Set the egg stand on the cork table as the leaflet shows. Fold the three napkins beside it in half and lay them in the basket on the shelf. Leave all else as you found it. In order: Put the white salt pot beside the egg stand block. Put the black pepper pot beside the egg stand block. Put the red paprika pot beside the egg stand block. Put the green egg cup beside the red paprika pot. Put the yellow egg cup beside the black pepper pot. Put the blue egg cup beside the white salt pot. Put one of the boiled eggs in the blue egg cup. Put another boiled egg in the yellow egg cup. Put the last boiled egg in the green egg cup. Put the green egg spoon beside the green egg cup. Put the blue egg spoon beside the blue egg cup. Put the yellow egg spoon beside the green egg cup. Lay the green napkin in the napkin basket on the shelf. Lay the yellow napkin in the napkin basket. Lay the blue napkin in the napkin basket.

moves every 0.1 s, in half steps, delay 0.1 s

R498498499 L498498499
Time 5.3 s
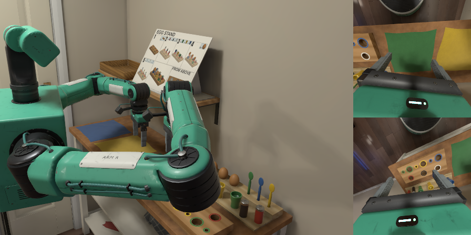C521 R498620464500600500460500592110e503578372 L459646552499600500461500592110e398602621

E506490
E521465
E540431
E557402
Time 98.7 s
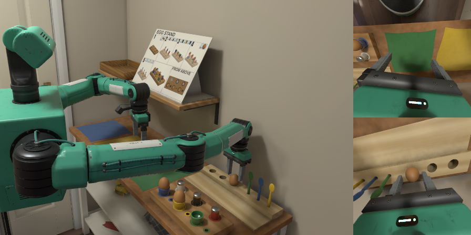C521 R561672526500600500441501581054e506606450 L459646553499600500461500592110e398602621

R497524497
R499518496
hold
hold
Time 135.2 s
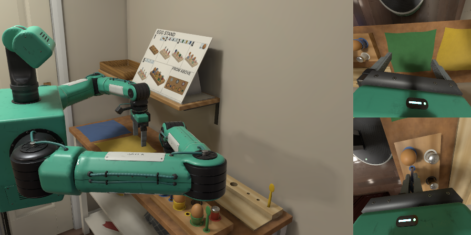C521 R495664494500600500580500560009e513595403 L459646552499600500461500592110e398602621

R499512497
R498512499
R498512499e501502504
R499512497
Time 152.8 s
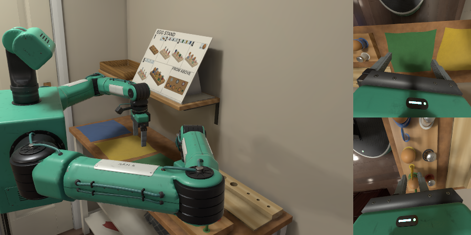C521 R510657474500600500580500560030e509594381 L459646552499600500461500592110e398603621

R498448499
R497452497e497476501
R499462497e497478501
R498474499
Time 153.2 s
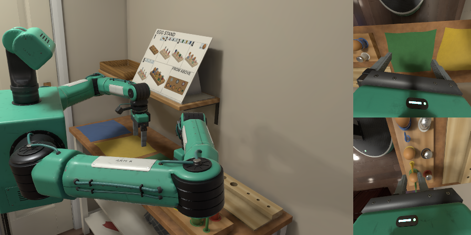C521 R510646474500600500580500560030e508589381 L459646552499600500461500592110e398603621

R498486499
hold
hold
hold
E507497
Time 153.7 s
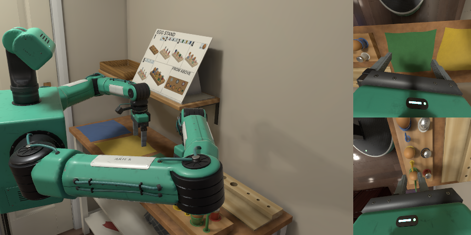C521 R510644474500600500580500560030e508587381 L459646552499600500461500592110e398603621

E527492
E557483
E590474
E618465
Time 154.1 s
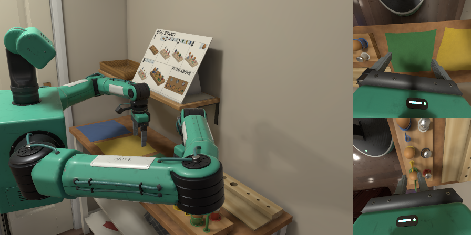C521 R510644474500600500580500560030e508587381 L459646552499600500461500592110e398603621

E638460
E646457
E642458
E627463
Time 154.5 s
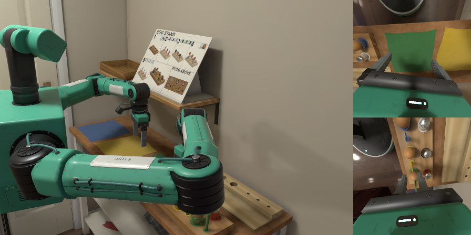C521 R510644474500600500580500560030e508587381 L459646552499600500461500592110e398603621

E602470
E569480
hold
hold
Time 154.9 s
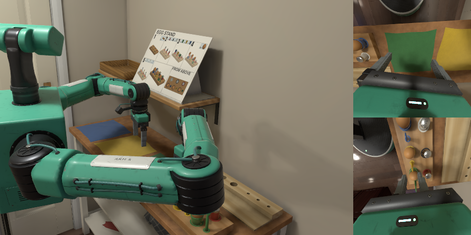C521 R510644474500600500580500560030e508587381 L459646552499600500461500592110e398603621

hold
hold
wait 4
R498494498
R498492498e502496504 L498500498e502498500
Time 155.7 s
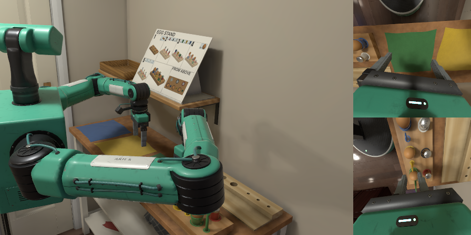C521 R510644474500600500580500560030e508587381 L459646552499600500461500592110e398603621

R498488500e502490504 Le502494502
R498486500e500486504 Le500494500
R498484498e500486502 L498500500e500494500
R498480498e502482502 Le500490500
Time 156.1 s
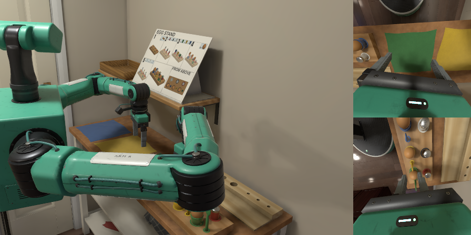C521 R510642474500600500580500560030e508584381 L459646552499600500461500592110e398602621

R498476498e502480502 Le500490500
R498474498e500478504 Le498488498
R498472500e500474504 Le498488498
R498468500e500470504 Le500484498
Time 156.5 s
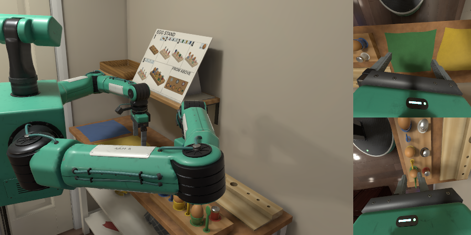C521 R510637474500600500580500560030e508580381 L459646552499600500461500592110e397599621

R498466498e500470502 Le500482498
R498464498e502468502 Le500482498
R498462498e502464504 Le500480498
R498460500e502462504 Le500480498
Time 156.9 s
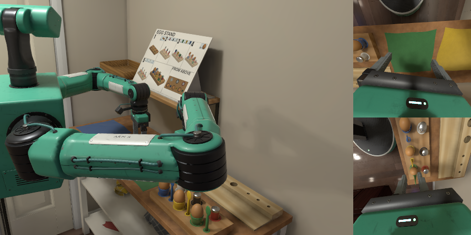C521 R510630474500600500580500560030e508572381 L459646552499600500461500592110e397595621

R498458500e500462504 L498500500e500480498
R498456498e500464502 Le500482498
R498456498e500464502 Le500482498
R498456498e500464504 Le502480496
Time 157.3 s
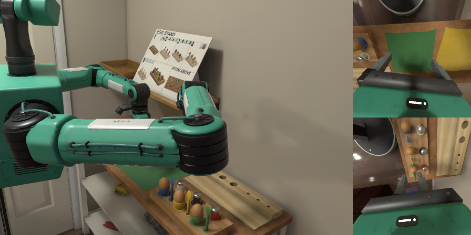C521 R510621474500600500580500560030e508564381 L459646552499600499461500592110e396591621

R498460498e502464504 Le502482496
R500458498e502460504 Le502480496
R498456500e502460504 Le502478496
R498458500e502462504 Le502478496
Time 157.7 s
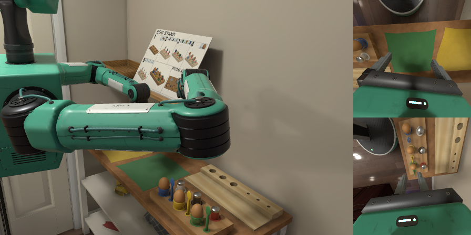C521 R510612474500600500580500560030e508555381 L459646552499600500461500592110e396586620

R498458498e500460502 Le502478496
R498462498e500464502 Le502480496
R498464498e502466502 Le502480496
R498460498e502464504 Le502478494
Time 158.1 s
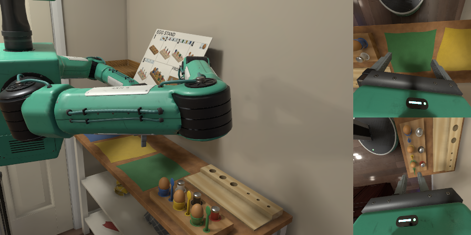C521 R510603474500600500580500560030e508546381 L459646552499600499461500592110e396581620

R498454498e502458504 Le504476494
R498456498e500458504 Le504476494
R498460498e500462504 Le504478494
R498460500e502464504 Le504480494
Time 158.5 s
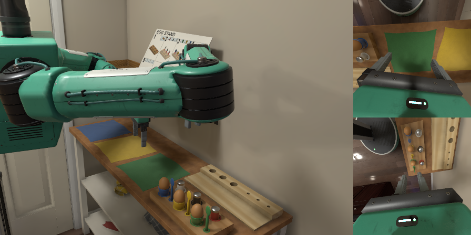C521 R510594474500600500580500560030e508537381 L459646552499600499461500592110e396576619

R498460500e502464504 Le504480494
R498462498e502464504 Le504480494
R498466498e502464502 Le504478494
R498468498e502466504 Le504478494
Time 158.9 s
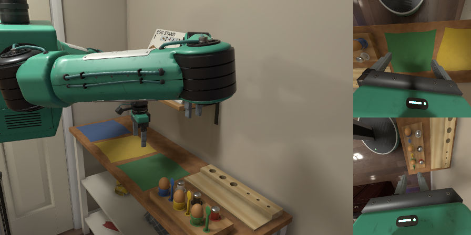C521 R510586474500600500580500560030e508529381 L459646552499600499461500592110e396571618

R498470498e502468504 L498498500e504480494
R498472498e502472504 Le504484494
R498476498e502478504 Le504486494
R498478500e502482504 Le504488496
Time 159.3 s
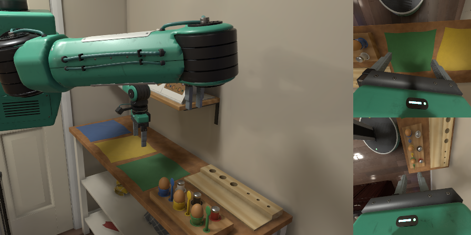C521 R510579474500600500580500560030e508521381 L459646552499600499461500592110e396566617

R498480500e500484504 Le504490496
R498484498e500484502
R498486498e500488502 L498496498
R496490498e502496504 Le504496498
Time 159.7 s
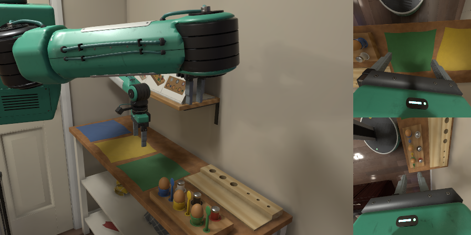C521 R511575474500600500580500560030e508517381 L459646552499600499461500592110e396564616

R498492498
R498496498
hold
hold
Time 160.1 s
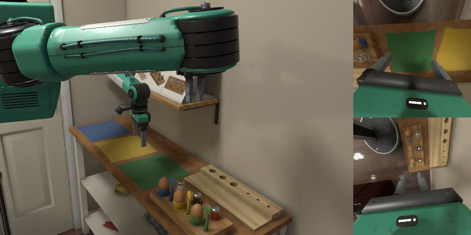C521 R510574474500600500580500560030e508517380 L459646552499600499461500592110e396564616

L498498500502496500500
L496502502502492500497
L496504504500488500500
L497506508500484500495
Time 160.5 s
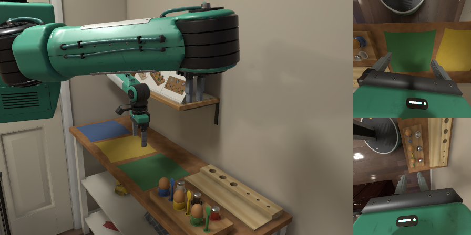C521 R510574474500600500580500560030e508517380 L459646553499600500457500590107e396564616

L495508508500478500500
L493510511500474498496
L493512513500470498500
L493512513500470500497
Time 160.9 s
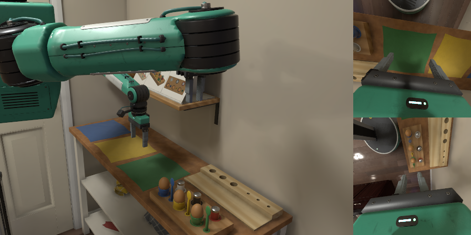C521 R510574474500600500580500560030e508517380 L458649555500600500442500582100e394565616

L495512510500470500500
L495514510500470500496
L495512512500470498500
L493512513500470498497
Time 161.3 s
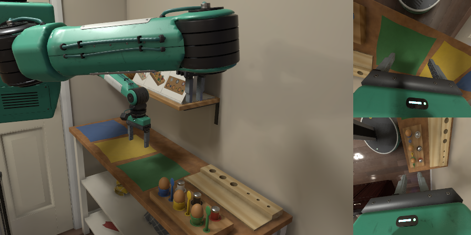C521 R510574474500600500580500560030e508517380 L457652558499600500425500566093e391568616

L493512511500470500500e494502500
L493512513502470500496
L493512513502470500500
L493514511500470500497
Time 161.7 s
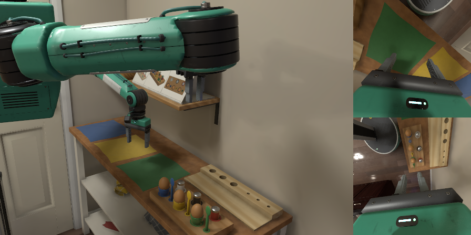C521 R510574474500600500580500560030e508516381 L456655561500600500411500546086e388569616

L495512510500470498500
L495512510500470498496
L493512511500470500500
L493512513500470500497
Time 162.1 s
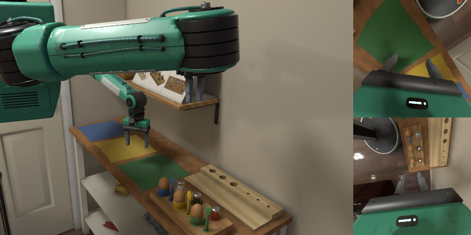C521 R510574474500600500580500560030e508517381 L455658563500600500403500524079e385571616

L493512513500470500500
L493512513500470500496
L493514513502470500500e496504498
L493514513502470498497e496504498
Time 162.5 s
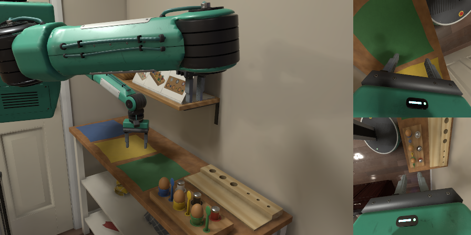C521 R510574474500600500580500560030e508517381 L454662566500600500400500501072e382573616

L495512510500470498500
L495512510500470500496
L493512513500470500500
L493512513500470500497
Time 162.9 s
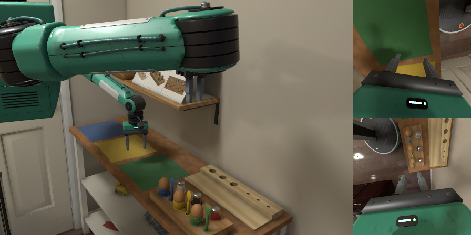C521 R510574474500600500580500560030e508517381 L453665569500600500402500478065e380574616

L493512511500470498500
L493512511500472498497
L495512510502472500500
L495510510502474500500
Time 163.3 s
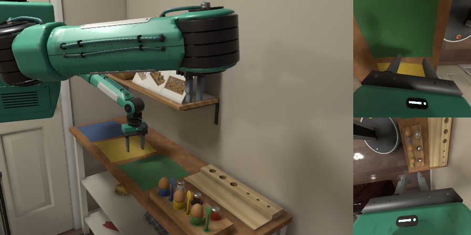C521 R510574474500600500580500560030e508516381 L452668572500600500410500457059e378575615

L494508506500478500500
L496506506500482500497e502500500
L496504504500488500500
L496502502500492500500
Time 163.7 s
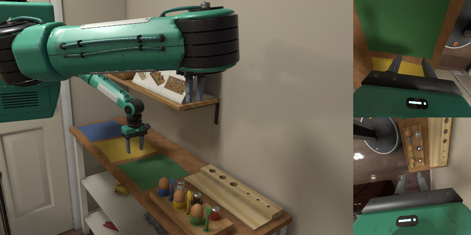C521 R510574474500600500580500560030e508516381 L451670574500600501418500443056e377576615

L498500500
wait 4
L498498498
L496498496
hold
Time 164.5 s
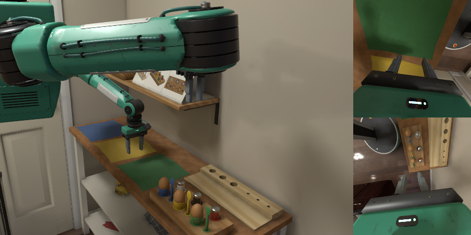C521 R510574474500600500580500560030e508516381 L451670574500600500419500441056e376577615

hold
hold
Le494512494
Le479534483
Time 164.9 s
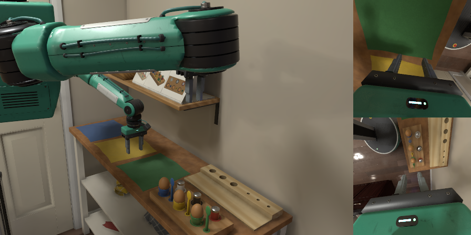C521 R510574474500600500580500560030e508516381 L451670574500600501419500441056e376577615

Le470548476
Le468554470
Le469556464
Le469556460
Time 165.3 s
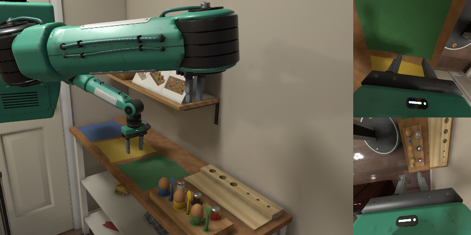C521 R510574474500600500580500560030e508517380 L451670574500600500419500441056e370585610

Le473558456
Le474560450
Le476560446
Le480558439
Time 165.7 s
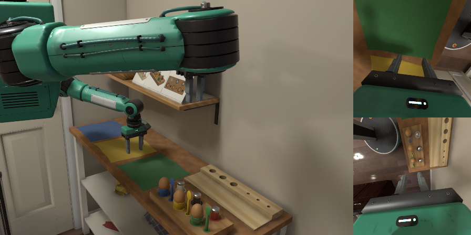C521 R510574474500600500580500560030e508517381 L451670574500600500419500441056e363598601

Le483558433
Le487558429
Le493558422
Le498554418
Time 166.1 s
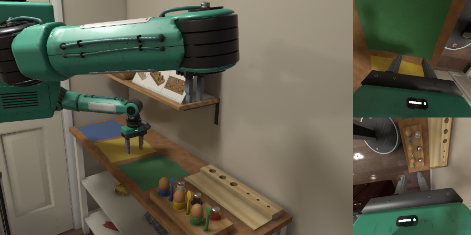C521 R510574474500600500580500560030e508517381 L451670574500600500419500441056e358610587

Le502550416
L498498496e508546411
Le516542409
Le522536408
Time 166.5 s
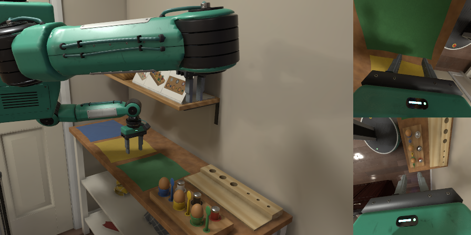C521 R510574474500600500580500560030e508517381 L450670574500600500419500441056e358622568

Le527530406
L502498498e533526405
Le538520407
Le544514409
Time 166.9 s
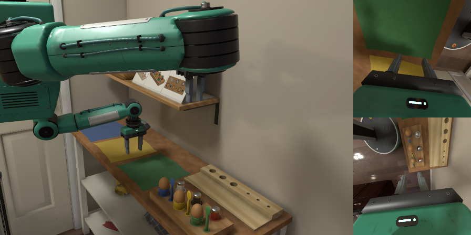C521 R510574474500600500580500560030e508516381 L450670574500600500419500441056e362628547

Le543508421
L502498498
hold
hold
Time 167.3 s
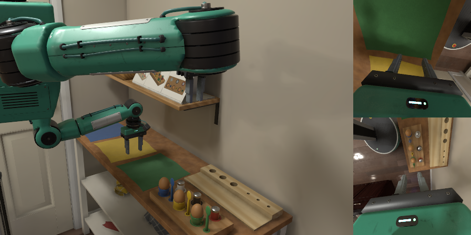C521 R511574474500600500580500560030e508517381 L450670574500600500419500441056e369631532

L500498502500500500500
hold
hold
R492500505502500502500
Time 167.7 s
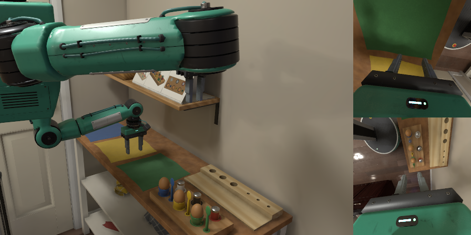C521 R510574474500600500580500560030e508517381 L451670574500600501419500441056e369631532

R485504511506502506500
R475506518509502509500e502508502 L498498500
R464508525513502515500e502508502
R454508533518504521500e502512500
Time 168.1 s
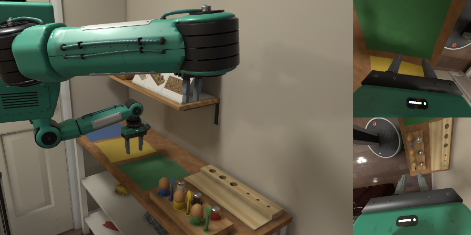C521 R507575477494600505581502559030e508518381 L451670574500600501419500441056e369630532

R447506540522506525500e502516500
R439504546526508530500e502520500
R432498553528512534500e502520498 Le508502495
R428490557531516538500e500520498
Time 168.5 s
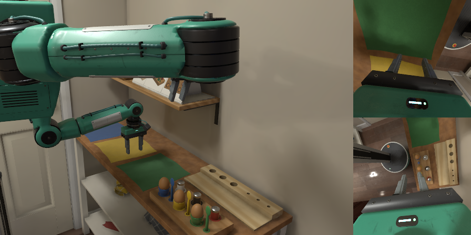C521 R495577486475594523583509556030e508521381 L451670574500600501419500441056e369630532

R426480561531520544500e502528496
R430470565534524550500e502530498 Le502494502
R437462567534528552500e500528498
R447454566532534556500e500534496 Le504506502
